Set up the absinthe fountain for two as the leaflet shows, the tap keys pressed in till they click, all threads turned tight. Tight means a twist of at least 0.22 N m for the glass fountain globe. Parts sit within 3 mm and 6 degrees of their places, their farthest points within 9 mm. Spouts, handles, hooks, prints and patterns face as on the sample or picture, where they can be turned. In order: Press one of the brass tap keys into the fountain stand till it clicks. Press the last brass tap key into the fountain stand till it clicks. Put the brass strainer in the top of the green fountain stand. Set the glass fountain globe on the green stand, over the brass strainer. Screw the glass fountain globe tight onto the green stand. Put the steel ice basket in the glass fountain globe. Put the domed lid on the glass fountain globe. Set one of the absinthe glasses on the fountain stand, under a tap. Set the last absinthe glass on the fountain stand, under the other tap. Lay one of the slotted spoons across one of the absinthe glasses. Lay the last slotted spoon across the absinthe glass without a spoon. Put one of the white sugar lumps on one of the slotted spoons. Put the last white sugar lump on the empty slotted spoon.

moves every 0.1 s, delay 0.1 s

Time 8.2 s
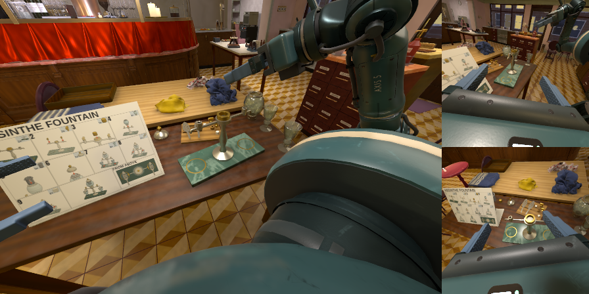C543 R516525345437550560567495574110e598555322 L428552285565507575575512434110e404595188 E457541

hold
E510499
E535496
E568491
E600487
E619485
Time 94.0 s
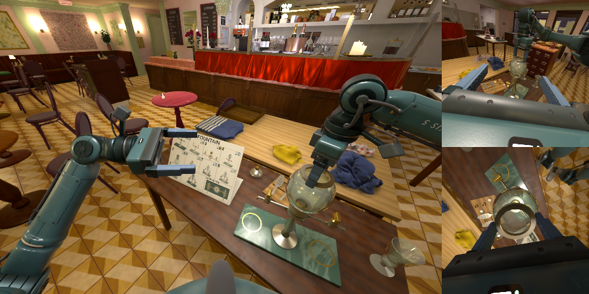C537 R568575320500600500426500433081e625540276 L488554320599507511510512401110e403598265 E500536

R500500500500546500500e500495499
R500500500500554500500
R500500500500555500500
R501500500500556500500
R501500500500555500500
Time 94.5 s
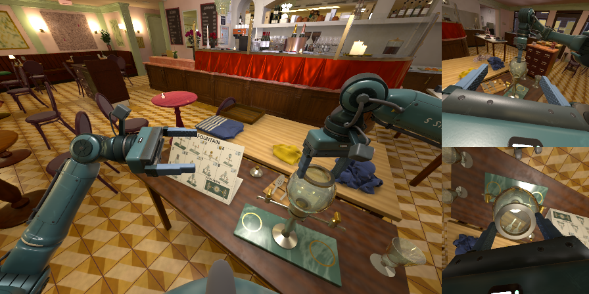C537 R568575320500600500405500532081e625538276 L488554320599507511510512401110e403597265 E500536

R501500500500555500500
R501500500500555500500e500495499
R502500500500555500500
R502500500500555500500
R502500500500556500500
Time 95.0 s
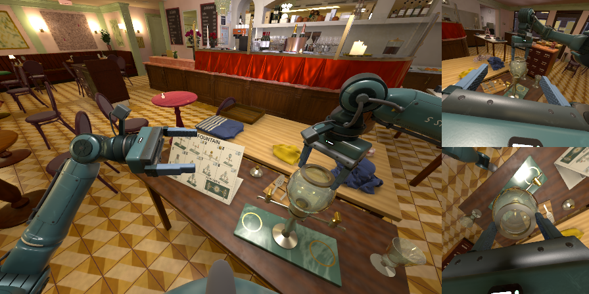C537 R568575320500600500469500595081e625537275 L488554320599507511510512401110e404597265 E500536

R502500500500556500500
R502500499500555499500
R502500499500555499500e501497499
R502500499499555500500
R502500499500556500500
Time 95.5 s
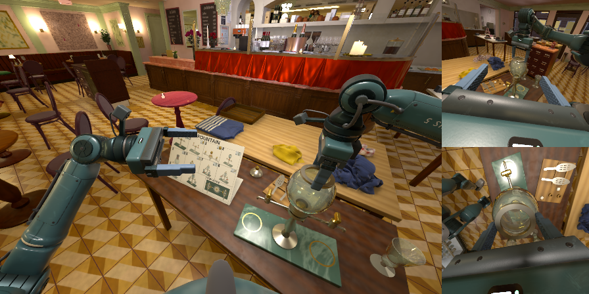C537 R568576321500600500566500575081e625537275 L488555320599507511510512401110e404598265 E500536

R502500498499555500500e500497499
R502500498499555500500
R502500498499555500500
R501500498499555500500
R501500498499556500500e500496499
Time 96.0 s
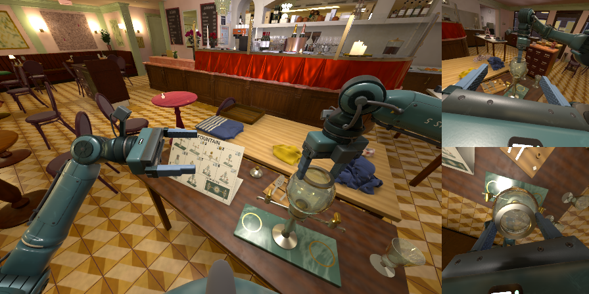C537 R568576321500600501598500482081e625536275 L488554320599507511510512401110e404598265 E500536

R501500498499556500500
R501500498500555500500
R501500498500555500500
R500500498500556500500
R500500498500556500500e501495498
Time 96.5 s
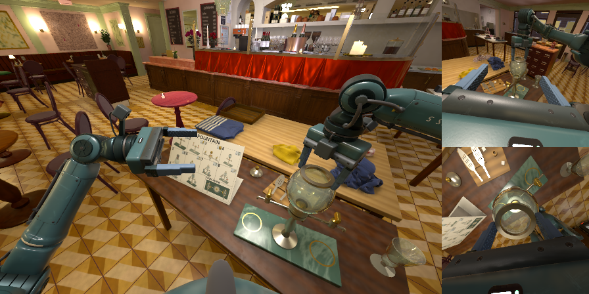C537 R568575321500600500524500403081e625534275 L488554320599507511510512401110e403597265 E500536

R500500499500554500500
R500500499500551500511
R500500499500533500500
hold
R500500500500502500500
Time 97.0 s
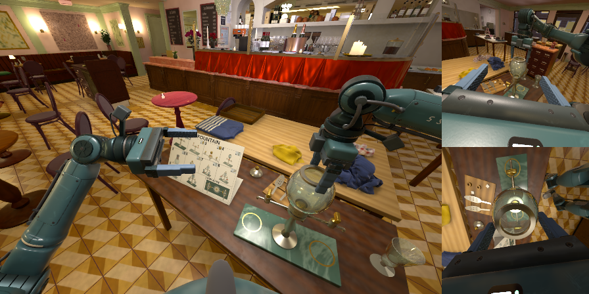C537 R568576320500600500465500406092e625533274 L488554320599507511510512401110e403598265 E500536

R500500500500496500500
R500500500500477500500
R500500500500456500500
R500500500500446500500
R500500500500445500500e500500500
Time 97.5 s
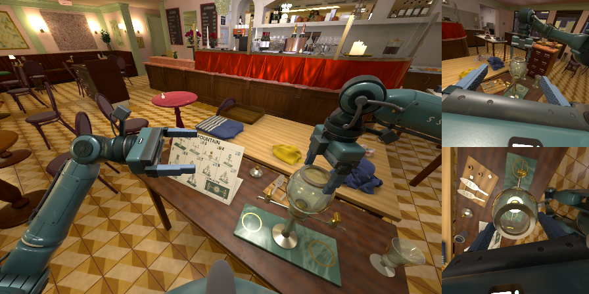C537 R568576320500600500518500402092e625534275 L488554320599507511510512401110e403598265 E500536

R500500500500444500500
R500500500500445500500
R500500500500445500500
R500500500500444500500
R500500500500444500500e500501500
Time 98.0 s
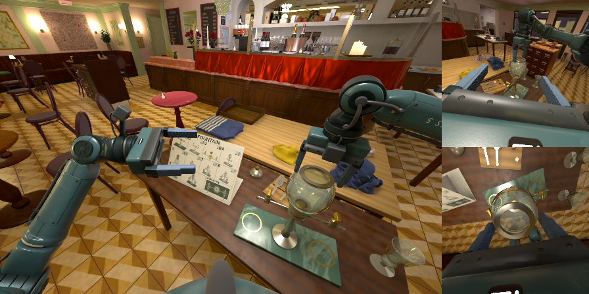C537 R568576320500600500597500475092e625536275 L488554320599507511510512401110e403598265 E500536

R500500500500445500500
R500500500500444500500
R500500500500444500500
R500500500500444500500e500501500
R500500500500445500500
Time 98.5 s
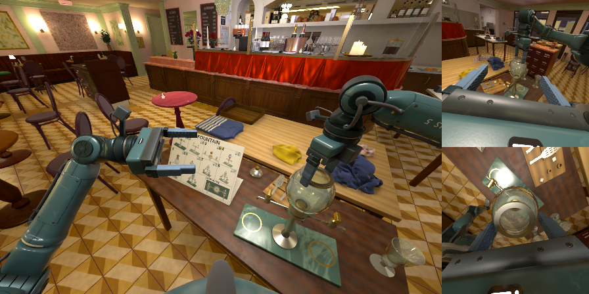C537 R568576320500600500570500571092e625537275 L488554320599507511510512401110e403598265 E500536

R500500500500445500500
R500500500500445500500
R500500500500445500500e500500500
R500500500500444500500
R500500500500444500500
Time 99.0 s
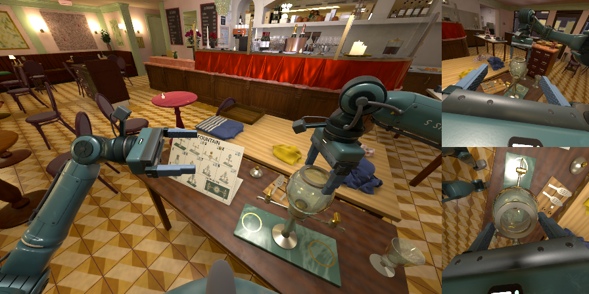C537 R568576320500600500486500599092e625538275 L488555320599507511510512401110e403598265 E500536

R500500500500444500500
R500500500500445500500
R500500500500445500500e499500501
R500500500500445500500
R500500500500445500500
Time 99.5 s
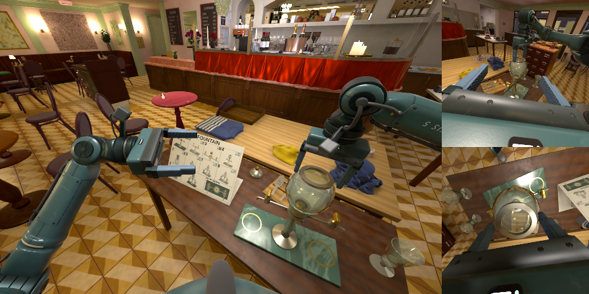C537 R568576320500600500404500528092e625539275 L488555320599507511510512401110e403598265 E500536

R500501500500444499500
R500500500500444500500e498498501
R500500500500445500500
R500499500500449500500
R500499500500467500500
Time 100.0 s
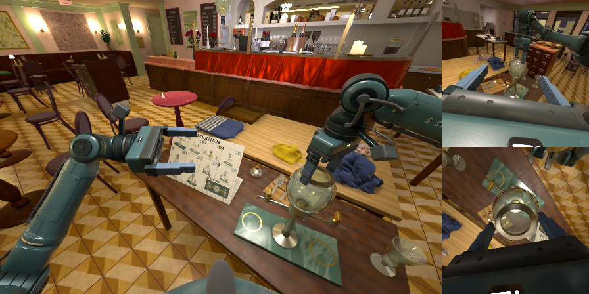C537 R568575320500600500419500442092e625538276 L488553320599507511510512401110e403597266 E500536

R500501500500488500500
hold
R500500500500500500460
R500500500500500500460
R500500500500500500460
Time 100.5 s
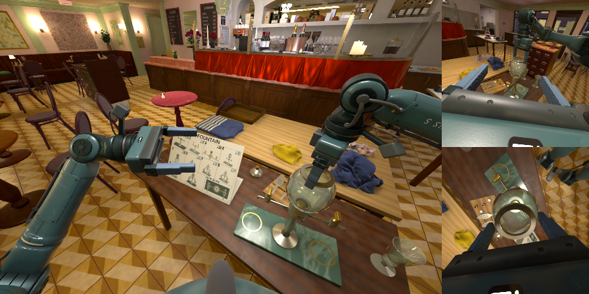C537 R568575320500600500426500433082e625539276 L488553320599507511510512401110e403597266 E500536

R500500500500500500460
R500500500500500500490
R500500500500500500490
R500500500500500500490
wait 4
R500500500500522500500
R500500500500543500500
R500500500500552500500
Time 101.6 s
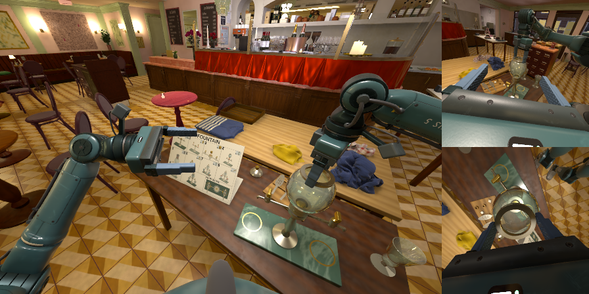C537 R568575320500600500409500459082e625539276 L488553320599507511510512401110e403597266 E500536

R500500501500552500500e500497500
R501500501500552500500
R501500501500552500500
R501500501500552500500
R501500501500552500500e500495499
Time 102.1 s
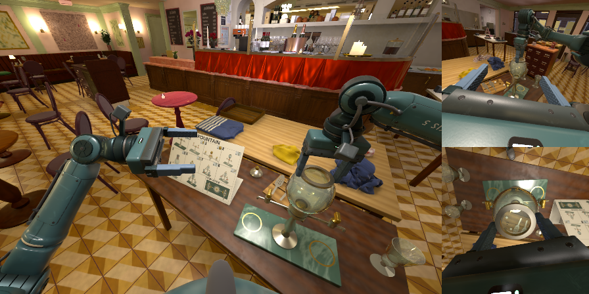C537 R568576320500600500410500544082e625539276 L488554320599507511510512401110e404597265 E500536

R502500500500552500500
R502500500500552500500
R502500500500552499500
R502500500500552499500
R502500500500552500500
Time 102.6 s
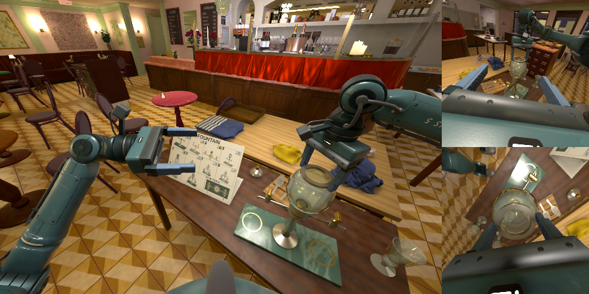C537 R568575321500600500485500599082e625537275 L488553320599507511510512401110e403597265 E500536

R503500499500552500500
R503500499499553500500e501495498
R503500499499552499500
R502500498499552499500
R502500498499552500500
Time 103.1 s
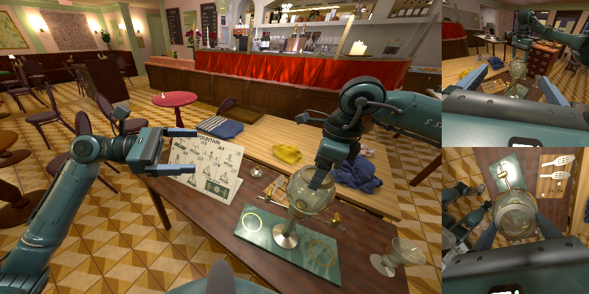C537 R568576321500600501580500560082e625536275 L488554320599507511510512401110e404597265 E500536

R502500498499552500500
R502500498499552500500
R502500498499551500500e500495499
R501500498499552500500
R501500498499552500500
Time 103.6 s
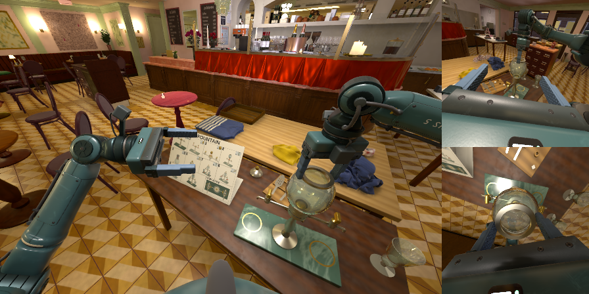C537 R568576321500600501597500477082e625535275 L488554320599507511510512401110e403597265 E500536

R501500498499548501500
R501500498499531500500
R500500498500511500500
hold
hold
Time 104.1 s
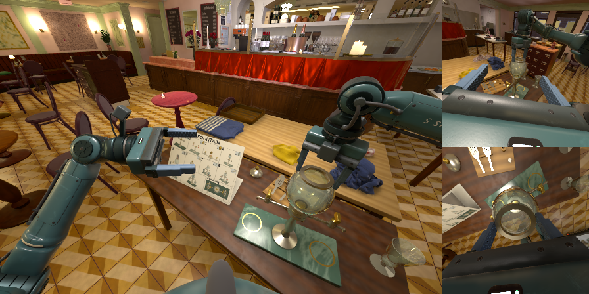C537 R568576321500600500570500429082e625535275 L488554320599507511510512401110e403598265 E500536

R500500498500513500500
R500500498500527500500
R500500498500533500500
R500500498500531500500
R500500498500519501500
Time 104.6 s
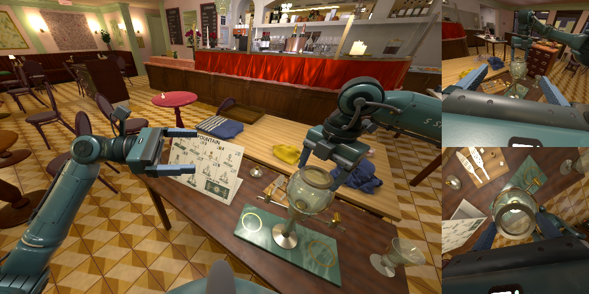C537 R568576321501600500533500406082e625535275 L488554320599507511510512401110e403598265 E500536

hold
R500500499500501500500
hold
hold
R500500499500522500500e500496499
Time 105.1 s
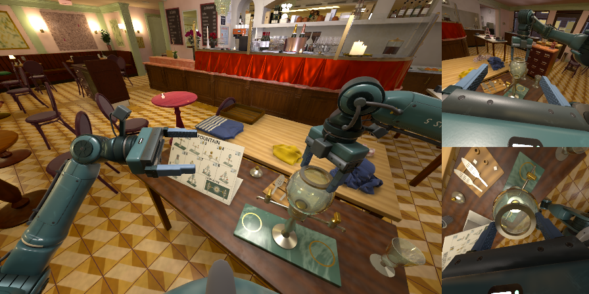C537 R568576321500600500524500403082e625535275 L488554320599507511510512401110e403598265 E500536

R500500499500540500500
R500500499500530500500
R500500499500512500500
hold
hold
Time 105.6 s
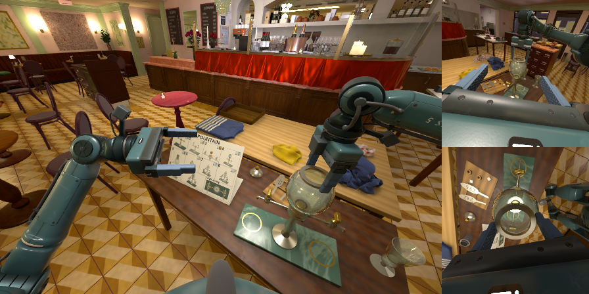C537 R568576321500600500489500401082e625534274 L488554320599507511510512401110e403597265 E500536

R500500499500501500520
hold
hold
hold
R500499501
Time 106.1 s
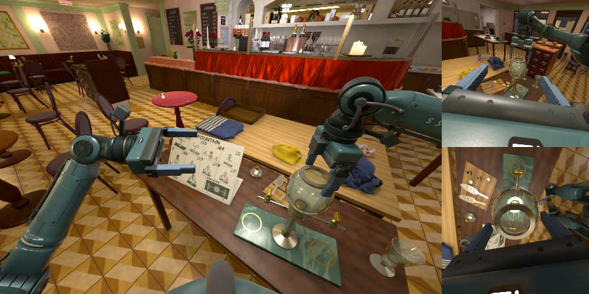C537 R568576320500600500488500401102e625534274 L488554320599507511510512401110e403597265 E500536

R500494500
R500488501500499500474
R503481504501496499500
R508477507501493499500
R515479513502488498500
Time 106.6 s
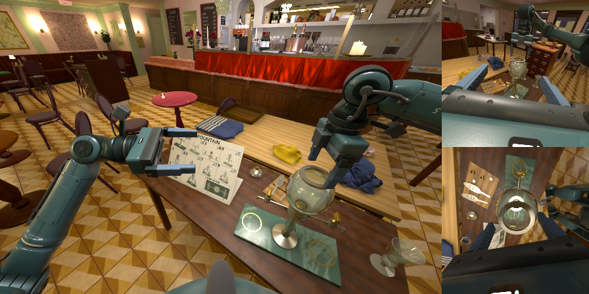C537 R571568323501600501496501400077e625532275 L488554320599507511510512401110e403597265 E500536

R521486519503484497500
R525492522504482496500
R526497523504482496500
R527503525503482496500
R528509526503482496500
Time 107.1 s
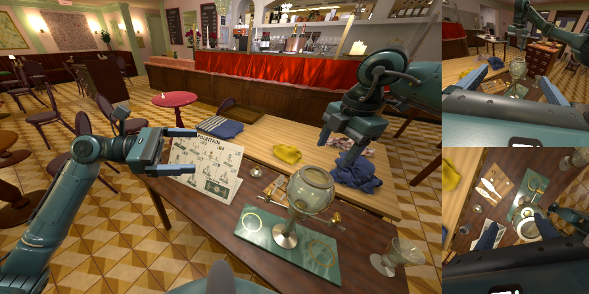C537 R583565334505600508525506403076e625532274 L488554320599507511510512401110e403597265 E500536

R529516526504482496500
R530520526504482496500e505505493
R532524525504482496500
R533528525504482496500
R532532523504482497500
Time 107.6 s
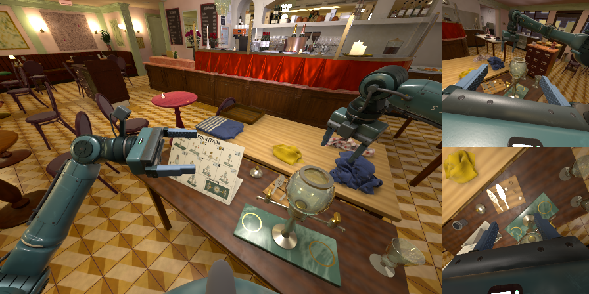C537 R601579349508598517559509420076e627536272 L488554320599507511510512401110e403598265 E500536

R532534522504482497500
R532536519504482496500
R532538517504482496500
R531540515504482496500
R530541513504482496500
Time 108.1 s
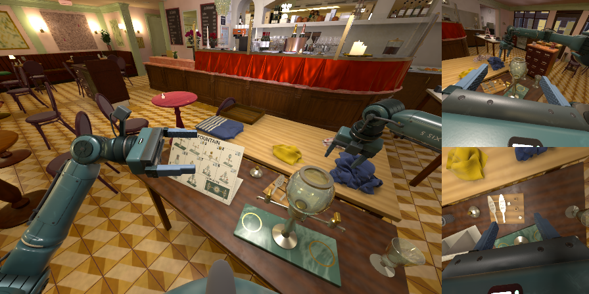C537 R619599358508596526583509445076e628543271 L488554320599507511510512401110e403598265 E500536

R529542509504482497500
R527540506504482497500
R526540503504482496500
R524539501504482496500
R522538498504482497500
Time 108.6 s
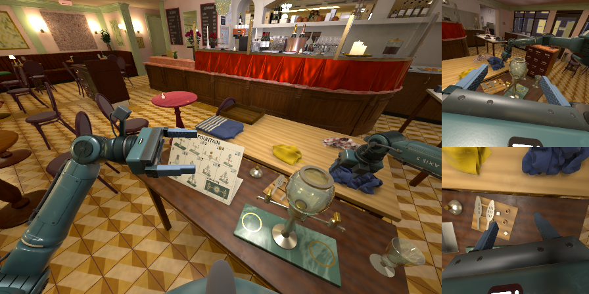C537 R632619360504594534596506472076e629550269 L488554320599507511510512401110e403598265 E500536

R520536496504482497500
R518535493504482496500
R515531492504483496500
R510522493503488497500
R506514496502492498500
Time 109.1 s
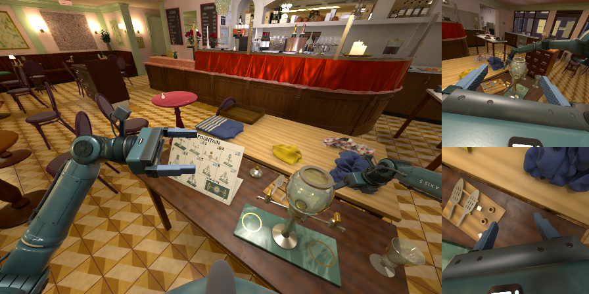C537 R641635357499591540600501502076e628557267 L488554320599507511510512401110e403598265 E500536

R503507498
hold
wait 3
R499500501
hold
hold
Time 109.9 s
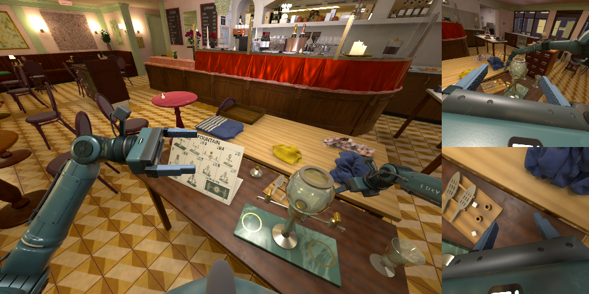C537 R642637357498591541600500506076e628558267 L488554320599507511510512401110e403598265 E500536

hold
B501500503
B505501512
B510503525
B516505539
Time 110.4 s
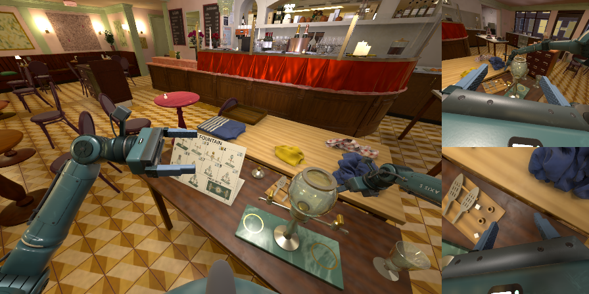C537 R642637357498591541600500506076e628558268 L488554320599507511510512401110e403598265 E500536

B521506551
B524507560
B527509567
B529510572
B530510576
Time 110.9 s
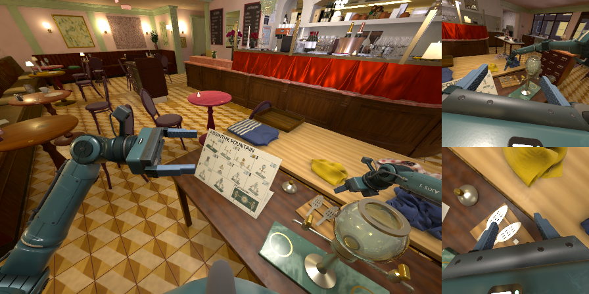C537 R641637357498591541600500506076e628558267 L488554320599507511510512401110e403598265 E500536

B529509575
B528509572
B527509568
B524508561
B521506553
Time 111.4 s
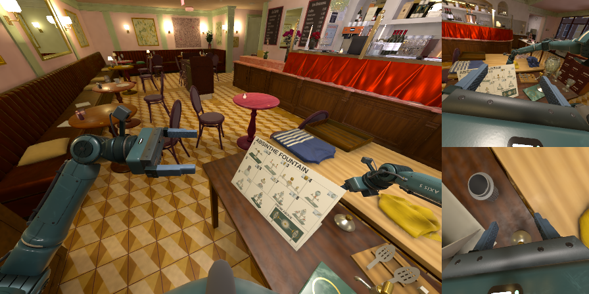C537 R642637357498591541600500506076e628558267 L488554320599507511510512401110e403598265 E500536

B517505541
B512503529
B506502515
hold
hold
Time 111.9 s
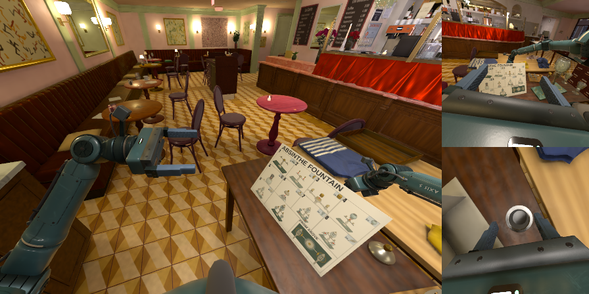C537 R642637357498591541600499506076e628558267 L488554320599507511510512401110e403598265 E500536

hold
hold
hold
hold
hold
R501504502
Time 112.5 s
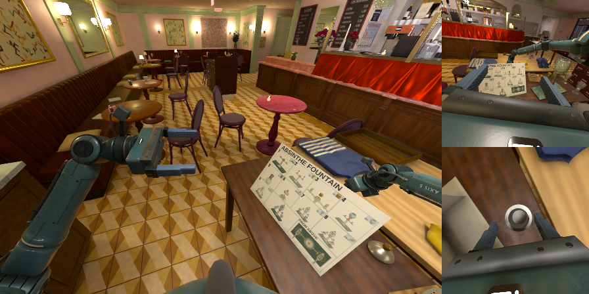C537 R642637357498591541600500506076e628558267 L488554320599507511510512401110e403598265 E500536

R501509503
R501515505
R503518506
R502518505
R501515503
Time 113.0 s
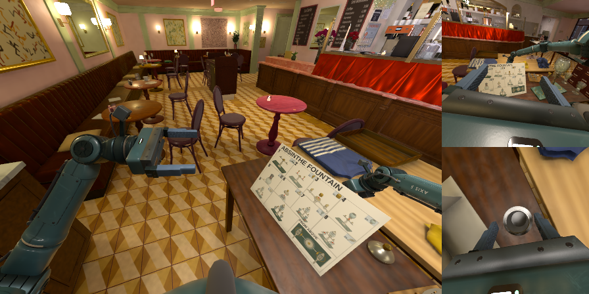C537 R642644359498591541600500506076e624563272 L488554320599507511510512401110e403598265 E500536

R500511501
R501508501500500500500
R500505500
R500502500
hold
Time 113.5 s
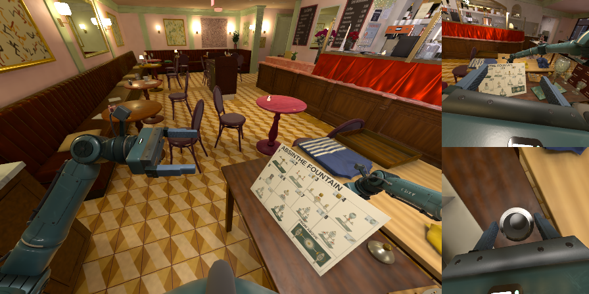C537 R642649360498591541600500506076e622566274 L488554320599507511510512401110e403598265 E500536

R500500500500500500460
R500500500500500500460
R500500500500500500460
R500500500500500500460
R500500500500500500490
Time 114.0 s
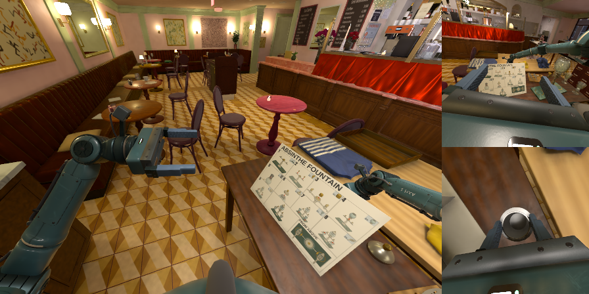C537 R643649360498591541600500506057e622566274 L488554320599507511510512401110e403598265 E500536

R500500500500500500490
R500499500500500500490
R500494500
R500487500
R500477500
R500468500
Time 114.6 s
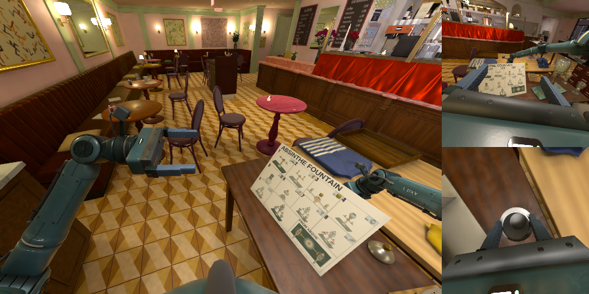C537 R642643360498591541600500506056e624563272 L488554320599507511510512401110e403598265 E500536

R501459500
R500454500
R500455500
R500460500
R500471500
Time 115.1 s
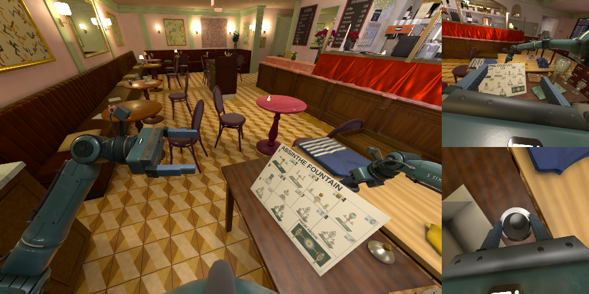C537 R643621360498591541600500506056e630553266 L488554320599507511510512401110e403598265 E500536

R499482500
R500492500
hold
hold
hold
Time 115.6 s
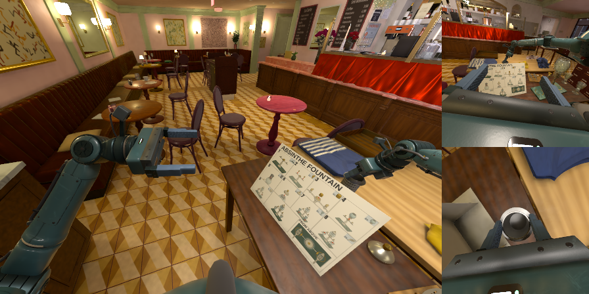C537 R643616360497591541600500506056e630551265 L488554320599507511510512401110e403598265 E500536

hold
hold
hold
R500500499
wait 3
B498500497
B492499488
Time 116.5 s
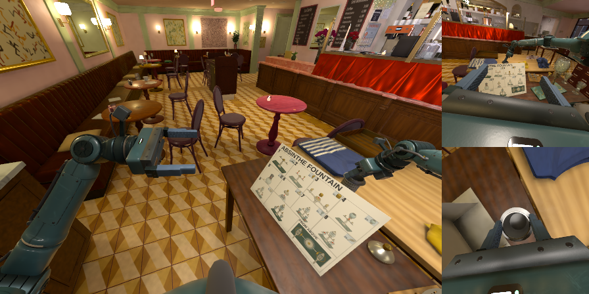C537 R643616359498591541600500506056e630551266 L488554320599507511510512401110e403598265 E500536

B483498475
B474498462
B466497450
B460497441
B455497434
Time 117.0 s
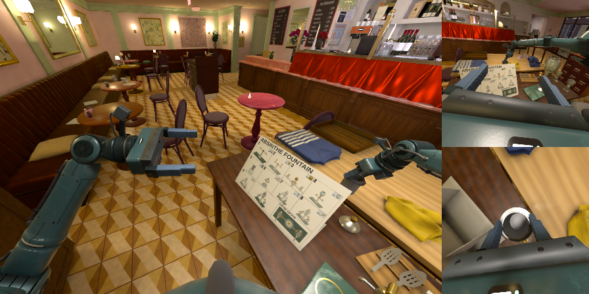C537 R643616359498591541600500506056e630551265 L488554320599507511510512401110e403598265 E500536

R500500500 B451497428
R500499499 B450497425
B449498424
B451498427
B453497430
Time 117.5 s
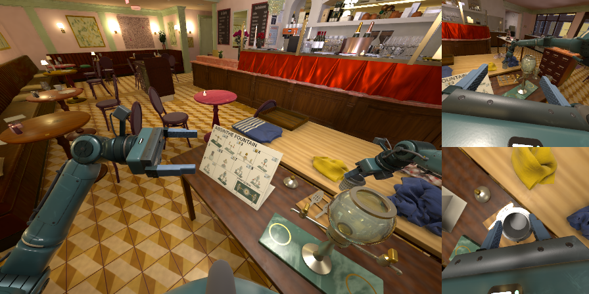C537 R643617359497591541600500506056e630551265 L488554320599507511510512401110e403598265 E500536

B458497438
B463497445
B471498456
B479498468
B488499482
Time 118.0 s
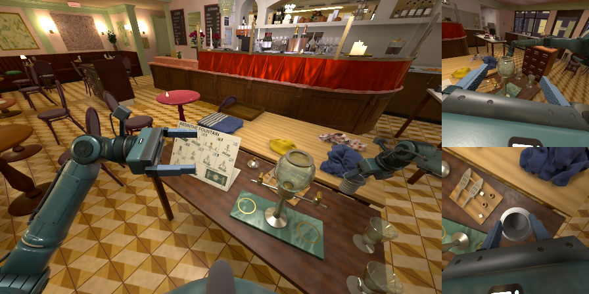C537 R643616360497591541600500506056e630551265 L488554320599507511510512401110e403598266 E500536

hold
hold
R496496500500499500500 B500500500
R493491497500498500500
R486483495500497500500
